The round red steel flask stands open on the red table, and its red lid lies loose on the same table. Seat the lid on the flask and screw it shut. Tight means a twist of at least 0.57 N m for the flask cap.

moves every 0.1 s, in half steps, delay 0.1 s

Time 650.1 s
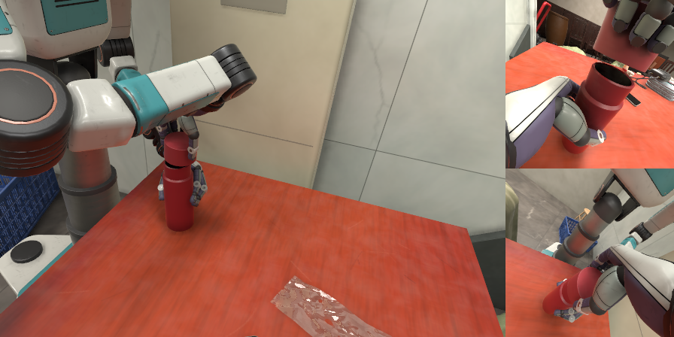C533 R469587403493600504417492555059t514505624i521579623m504581623r487577619l473571607e442540331 L469622403491552415401499510058t515492623i521420623m504419623r488418619l473423607e403567506

Rt501547484r501493499
R500498500
hold
hold
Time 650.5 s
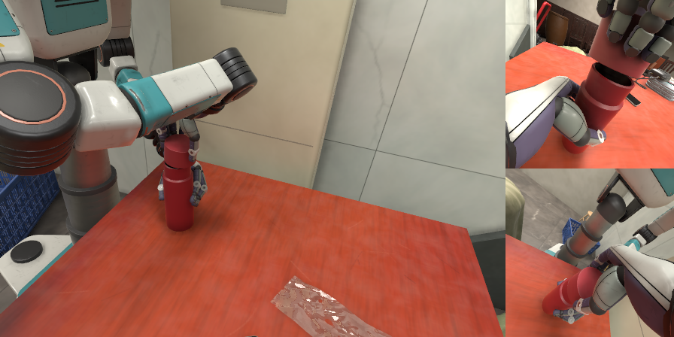C533 R468588404493600504415492552059t514505624i521579623m504581623r487577619l473571607e443540332 L469622403491552415401499510058t515492623i521420623m504419623r488418619l473423607e403567506

hold
R498500498
R493504497498500500500
R494508499t502547484
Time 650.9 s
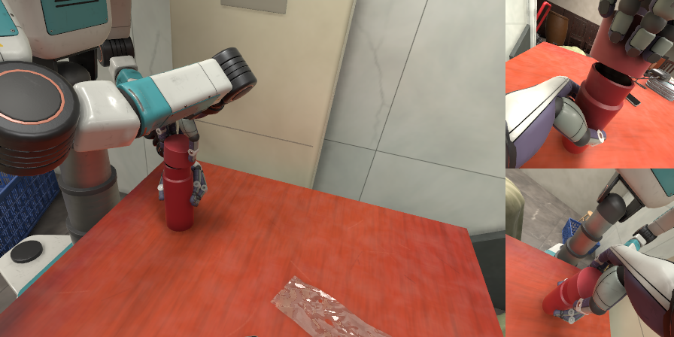C533 R468588403493600504415492552059t514505624i521579623m504581623r487577619l473571607e443540332 L469622403491552415401499510058t515492623i521420623m504419623r488418619l473423607e403567506

R496508501498500500500
R496508501
R494508503
R493506505
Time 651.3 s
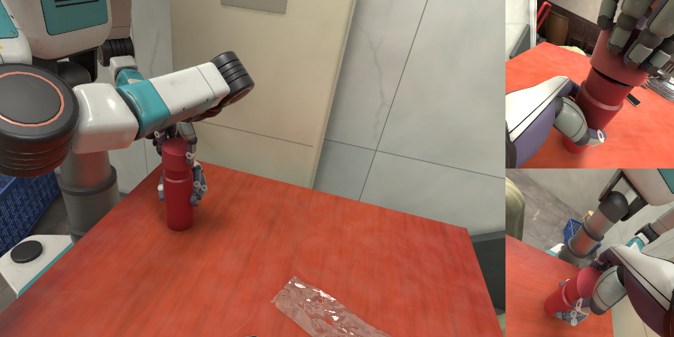C533 R467590403493600503415493553059t515506624i521579623m504581623r487577619l473571607e442541332 L469622403491552415401499510058t515492623i521420623m504419623r488418619l473423607e403567506

R493506505497500496500
R496508503497500492500
R498510500495500491500
R498510500495500491500e502494498
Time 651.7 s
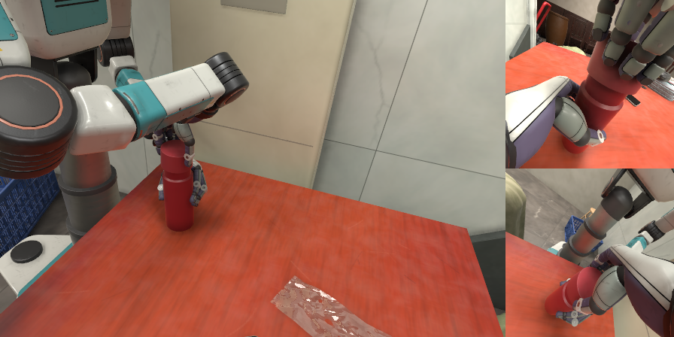C533 R466592404497600501415497553059t515506624i521579623m504581623r487577619l473571607e441541332 L469622403491552415401499510058t515492623i521420623m504419623r488418619l473423607e403567506

R498508502495500491500
R498508502495500493500
R498510500
R498512500 Lt500454484m501521494l499501501
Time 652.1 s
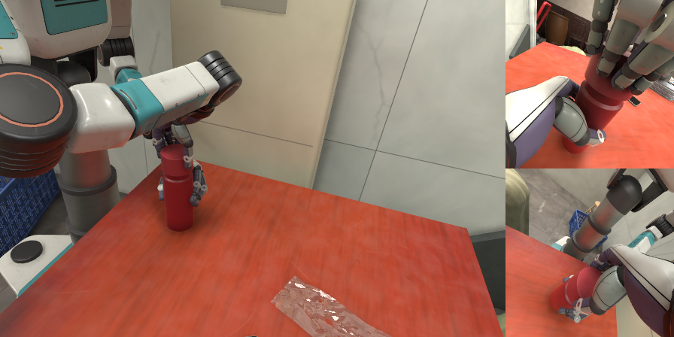C533 R466594404503600497415504553059t515506624i521579623m504581623r487577619l473571607e441541332 L469622403491552415401499510058t515492623i521420623m504419623r488418619l473423607e403567506

R500510500
R500510500
R500510500
R500510500 Ll501502500
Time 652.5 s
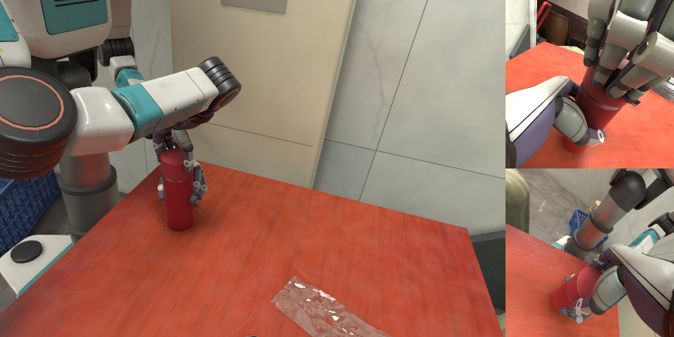C533 R466597404502600497415504553059t515506624i521579623m504581623r487577619l473571607e441542332 L469622403491552415401499510058t515492623i521419623m505419623r488418619l471424608e403567506

R500510500
R500512500
R500514498t503547484 Ll501500500
R500500500 L500498500
Rt504550483i499468493m501480495
